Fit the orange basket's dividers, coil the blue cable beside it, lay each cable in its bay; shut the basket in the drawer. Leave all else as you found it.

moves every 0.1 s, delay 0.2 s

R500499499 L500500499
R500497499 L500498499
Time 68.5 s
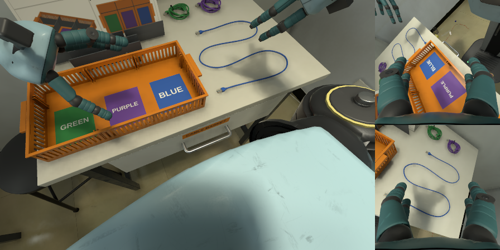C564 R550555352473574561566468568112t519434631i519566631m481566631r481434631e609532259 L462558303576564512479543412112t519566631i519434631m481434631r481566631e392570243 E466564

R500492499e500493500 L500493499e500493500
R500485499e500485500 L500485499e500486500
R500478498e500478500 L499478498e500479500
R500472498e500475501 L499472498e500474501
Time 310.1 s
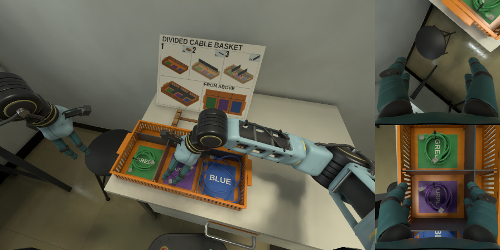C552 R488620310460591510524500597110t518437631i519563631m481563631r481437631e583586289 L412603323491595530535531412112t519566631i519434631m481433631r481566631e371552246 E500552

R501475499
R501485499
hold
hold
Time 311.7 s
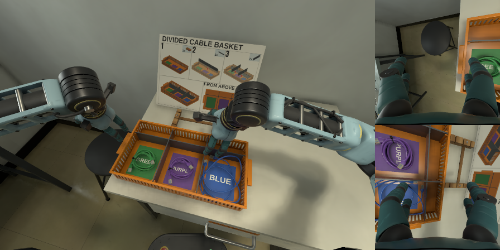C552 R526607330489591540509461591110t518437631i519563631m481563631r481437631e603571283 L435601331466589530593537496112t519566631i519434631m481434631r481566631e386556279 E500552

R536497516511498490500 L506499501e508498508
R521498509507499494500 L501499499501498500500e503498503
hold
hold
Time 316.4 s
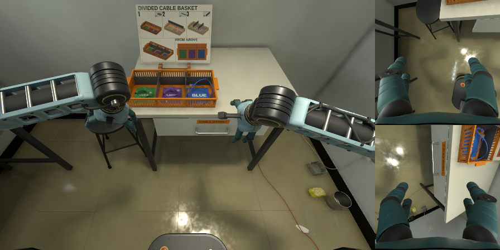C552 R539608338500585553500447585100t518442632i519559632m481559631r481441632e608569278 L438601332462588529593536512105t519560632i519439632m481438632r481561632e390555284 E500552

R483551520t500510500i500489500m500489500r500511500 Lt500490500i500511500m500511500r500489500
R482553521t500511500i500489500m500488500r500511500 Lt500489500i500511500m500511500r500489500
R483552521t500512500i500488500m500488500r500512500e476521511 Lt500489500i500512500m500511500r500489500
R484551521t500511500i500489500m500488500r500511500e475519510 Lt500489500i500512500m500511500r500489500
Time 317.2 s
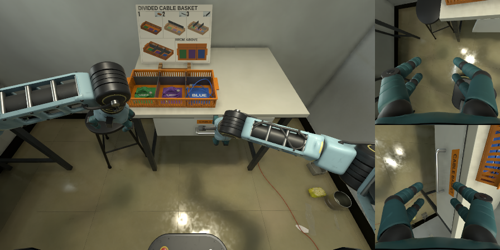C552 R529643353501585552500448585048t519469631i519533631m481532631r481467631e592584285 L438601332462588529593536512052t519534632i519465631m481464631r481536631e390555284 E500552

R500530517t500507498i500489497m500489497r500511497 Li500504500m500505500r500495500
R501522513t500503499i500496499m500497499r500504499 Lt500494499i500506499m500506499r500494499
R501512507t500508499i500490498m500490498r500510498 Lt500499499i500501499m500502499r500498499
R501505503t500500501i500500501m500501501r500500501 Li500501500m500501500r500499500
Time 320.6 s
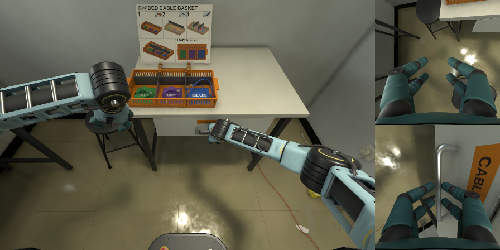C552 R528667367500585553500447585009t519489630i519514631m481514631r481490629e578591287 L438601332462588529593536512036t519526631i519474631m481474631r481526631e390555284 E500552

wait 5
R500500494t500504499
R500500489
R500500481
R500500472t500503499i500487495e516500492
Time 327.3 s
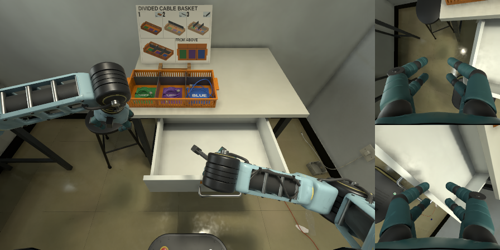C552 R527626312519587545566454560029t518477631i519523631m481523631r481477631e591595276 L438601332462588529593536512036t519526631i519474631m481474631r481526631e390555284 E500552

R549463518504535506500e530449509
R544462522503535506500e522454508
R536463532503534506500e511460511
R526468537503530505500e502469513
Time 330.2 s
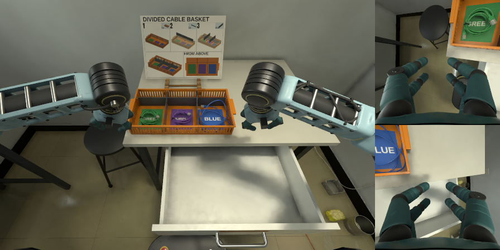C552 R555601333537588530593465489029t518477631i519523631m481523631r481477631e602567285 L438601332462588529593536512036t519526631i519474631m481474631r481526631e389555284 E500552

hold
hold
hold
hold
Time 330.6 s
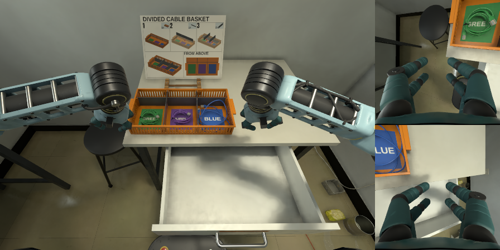C552 R555601333537588530593465489029t518477631i519523631m481523631r481477631e602567284 L438601332462588529593536512036t519526631i519474631m481474631r481526631e390555284 E500552

hold
R494502510499500500500t500496500i500503500m500503500r500497500 L502502510499500500500
R488504521498500500500 L505504523498500500500
R480506534497500500500t500497500 L508507537497500500500
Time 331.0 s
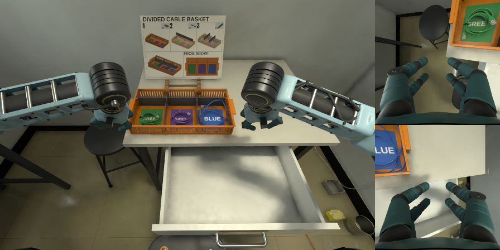C552 R554602336537588529593465489032t518476631i519524631m481524631r481476631e601567285 L438601334462588528593536511036t519526631i519474631m481474631r481526631e390555285 E500552

R475508543497500500500 L509509546497500500500
R472509548497500500500 L510510551497500500500
R472509549497500500500 L510511552497501500500
R472510549497500500500e450492524 L510512552497501499500
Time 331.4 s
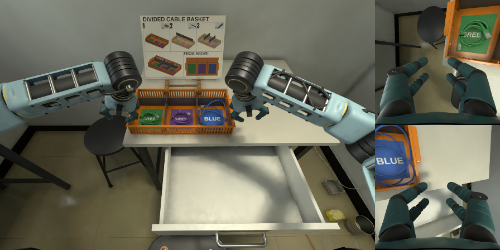C552 R546604348537590524593464490036t518474631i519526631m481526631r481474631e589568294 L441604348462589523592537510036t519526631i519474631m481474631r481526631e399556292 E500552

R474512547497500500500 L508514550497501499500
R483518540498500500500 L503519541498501500500
R492524530 L497524529
R501525518 L494523517
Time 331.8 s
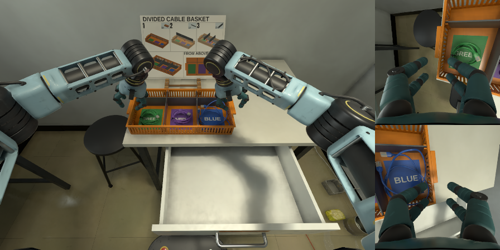C552 R537611366538591518592463492036t518474631i519526631m481526631r481474631e571566301 L444611367462591518593537508036t519526631i519474631m481474631r481526631e413557299 E500552

R505521509 L493519508
R505512503 L495512503
R503505501
hold
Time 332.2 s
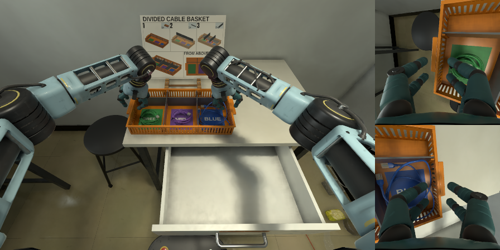C552 R538617370538591519593463492036t518474631i519526631m481526631r481474631e567568301 L442618371462591519593537507036t519526631i519474631m481474631r481526631e416560300 E500552

hold
hold
R507514501500500501500 L496513501
R514527504 L491527504500500499500
R516532505 L489531505
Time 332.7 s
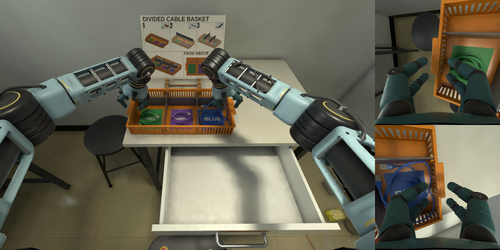C552 R539618371538591520593463492036t518474631i519526631m481526631r481474631e568568301 L441618371462591519593537507036t519526631i519474631m481474631r481526631e416561299 E500552

R513526505 L490526505
R507515502500500500500 L494515502
R503506500
hold
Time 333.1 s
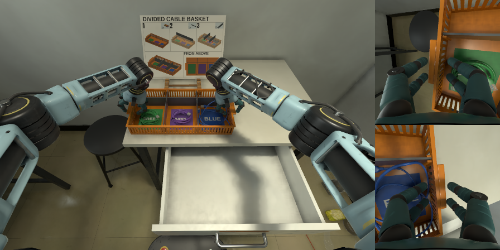C552 R544628373537591519593464492036t518474631i519526631m481526631r481474631e568572300 L438629373463591519593536507036t519526631i519474631m481473631r481526631e417565299 E500552

hold
hold
Rt500506500i500495500m500495500r500505500 Lt500496501i500505501m500506500r500494500
Li500505501
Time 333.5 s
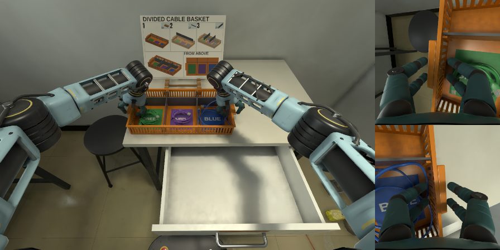C552 R544629373537591519593464492036t518474631i519526631m481526631r481474631e568572300 L438629373463591519593536507035t519526631i519474631m481473631r481526631e417565299 E500552

Rm500495500r500505500 Lt500496500i500505500m500506500r500494500
Rt500506500i500496500m500495500r500505500 Lt500494500i500506500m500506500r500494500
Rt500506500i500496500m500495500r500505500 Lt500494500i500501500m500501500r500494500
Rt500506500i500496500m500495500r500505500 Lt500495500i500501499r500494500
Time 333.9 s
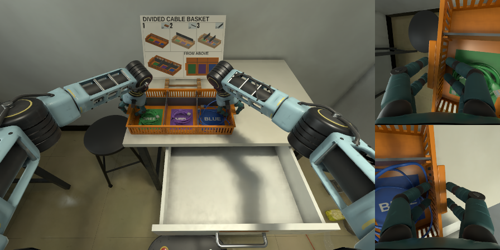C552 R544629373537591519593464492025t518480631i519522631m481521631r481479631e568572300 L438629373463591519593536507027t519521631i519478632m481479632r481520631e417565299 E500552

Rt500501500i500501500m500501500r500505500 Lt500495500m500500499r500494500
Rr500505500 Lt500494500i500501499r500494500
Rt500506498i500493498m500493498r500505498 Lr500499500
Rt500514495i500480493m500479493r500516493 Lt500496498i500508498m500508498r500493497
Rt500520491i500469486m500469485r500527486 Lt500489495i500521493m500521493r500481491
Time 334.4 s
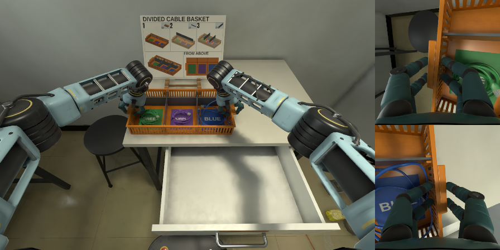C552 R544629373537591519593464492021t518484631i519521631m481521631r481484631e568572300 L438629373463591519593536507021t519514632i519477631m481477631r481514632e417565299 E500552

Rt500522489i500468483m500467483r500529483 Lt500482490i500532485m500532485r500471483
Ri500469484r500529484 Lt500481490i500533484m500533484r500469482
Rt500520490
Ri500468484r500528485
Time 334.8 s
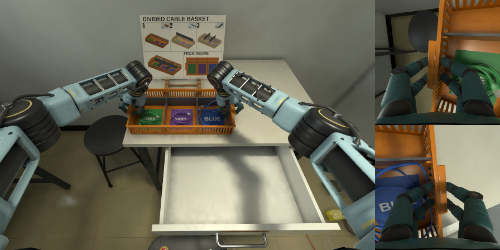C552 R544629373536591519593464492017t518486630i519519631m481518631r481486630e568572300 L438629373464591519593536507016t519512630i519479631m481481631r481512631e417565299 E500552

hold
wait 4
R500497498 L500496498
R500493498 L500493498
R500488498 L500488498
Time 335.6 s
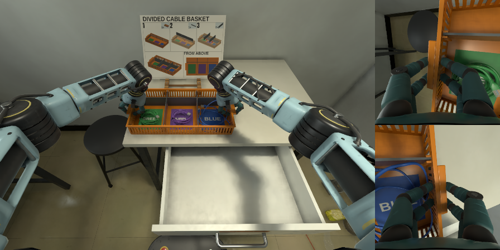C552 R544629373536591519593465492016t518486630i519519631m481518631r481486630e568572299 L438629373464591519593535507016t519512630i519480631m481481631r481512631e416565299 E500552

R501483498 L500484498
R503478495 L503478495
R507472489e514488500 L507471489
R515474478500500499500 L515473478
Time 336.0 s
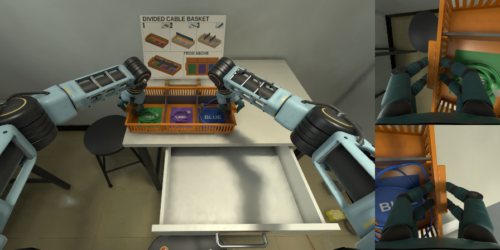C552 R544624372536591519593465492016t518486630i519519631m481518631r481486630e570571300 L438624373464591519593535507016t519512630i519480631m481481631r481512631e415563298 E500552

R524483465 L524482465
R531492456 L531492455
R534497451 L534497451
R535499450 L535499449
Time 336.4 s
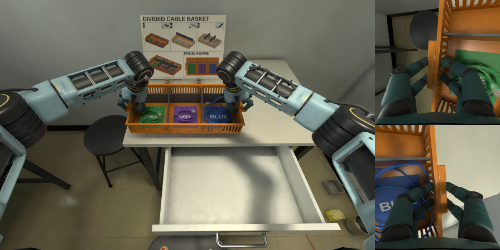C552 R553618360536591520593465492016t518486630i519519631m481518631r481486630e584570295 L446617361464591520593535507016t519512630i519480631m481481631r481512631e411560297 E500552

R535499449 L535499449
R534500449e541496467 L535499449
R534499449e539492464 L535499450e512495507
R534499450 L535500449i500532483m500531484e517485509
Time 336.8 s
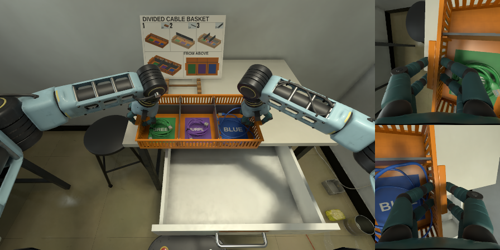C552 R565618343536591520593465492016t518486630i519519631m481518631r481486630e601571283 L459617343464591520593535507016t519512630i519480631m481481631r481512631e410562297 E500552

R534499450 L535499449e522477511
R534499450 L534499449e525475511
R534499449 L534499449e532475512
R534499449 L534499449499499501500
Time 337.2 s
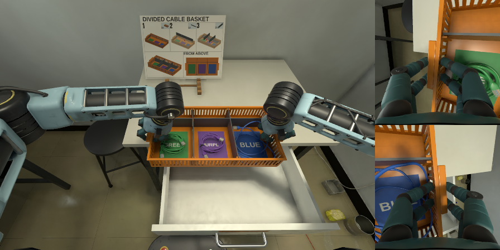C552 R576618328536591520593465493016t518486630i519519631m481518631r481486630e615566268 L469618328464591520593535507016t519512630i519480631m481481631r481512631e415556300 E500552

R533499450 L534499449e538483508
R532503451 L532503450e540487507
R530509454 L530510453e543495505
R524520462 L524521463
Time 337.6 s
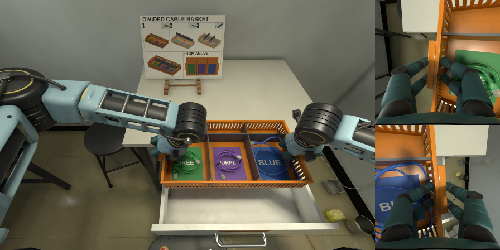C552 R589619309536591520593465493016t518486630i519519631m481518631r481486630e623557248 L483618309464591520593535508016t519512630i519480631m481481631r481512631e427549303 E500552

R515531476t500519491i500468483r500527485 L515532476
R506535489 L506536489
R501532496 L501533496
R499522498 L499522498
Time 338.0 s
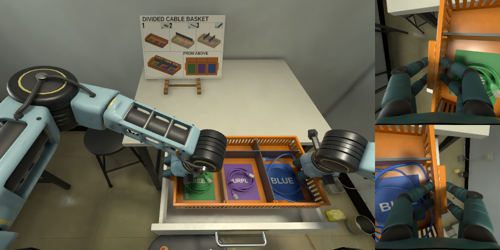C552 R594629302536591519593465493016t518486630i519519631m481518631r481486630e624552239 L488629301463591519593536508016t519512630i519480631m481481631r481512631e437553304 E500552

R499510498500500499500 L499511498
hold
hold
hold
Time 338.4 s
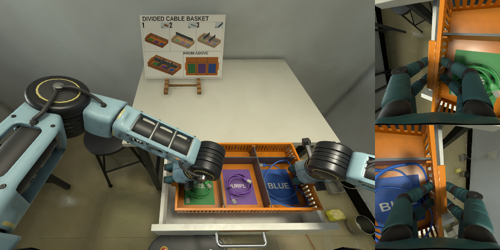C552 R594634301536591519593465493016t518486630i519519631m481518631r481486630e624553240 L488633301464591519593535508016t519512630i519480631m481481631r481512631e438556304 E500552

R499498499500500498500 L499498499501500502500t500483492i500533483r500471484
hold
hold
R499499499500501498500
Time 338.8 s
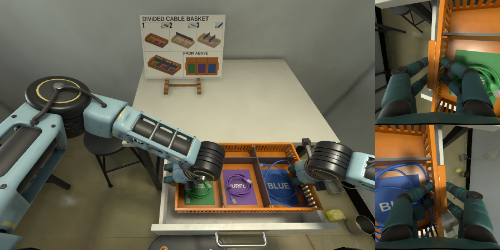C552 R595633301536591519593465493016t518486630i519519631m481517631r481486630e624554240 L488633301463591519593536508016t519512630i519480631m481481631r481512631e438556304 E500552

L499499499
L499499499500499502500
hold
hold
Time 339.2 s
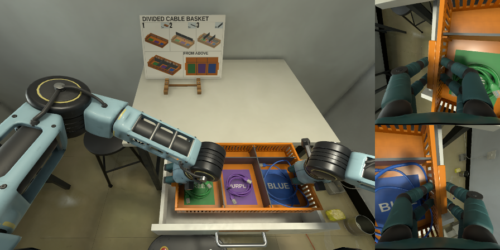C552 R594634301537591519593464493017t518486630i519519631m481518631r481486630e624554241 L488633301463591519593536508016t519512630i519480631m481481631r481512631e438556304 E500552

hold
hold
hold
R499497499
hold
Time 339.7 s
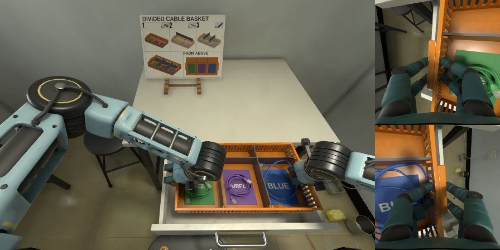C552 R594634301537591519593464493017t518486630i519519631m481518631r481486630e624554241 L488633301463591519593536508016t518512630i519480631m481481631r481512631e438556304 E500552

hold
hold
R498510499 L499511500
R497523499 L498524500
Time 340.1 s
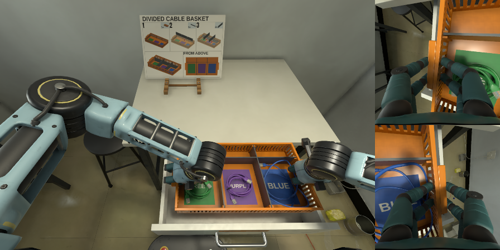C552 R594633301537591519593464493017t518486630i519519631m481518631r481486630e624554241 L488633301463591519593536508016t518512630i519480631m481481631r481512631e438556304 E500552

R497534499 L498535500
R497539499 L498540500
R498539499 L499540500
R498538499t500518492i500468482m500468482 L499538499
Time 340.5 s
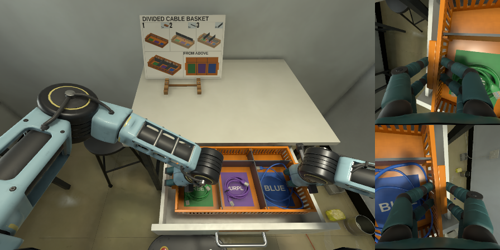C552 R594644301537591519593464493017t518486630i519519631m481518631r481486630e623559245 L488644301462591519593537508016t518512630i519480631m481481631r481512631e440562303 E500552

R498536498 L499536499
R498534498 L499534499
R499528499e494514511 L499529499
R499521499 L500521498
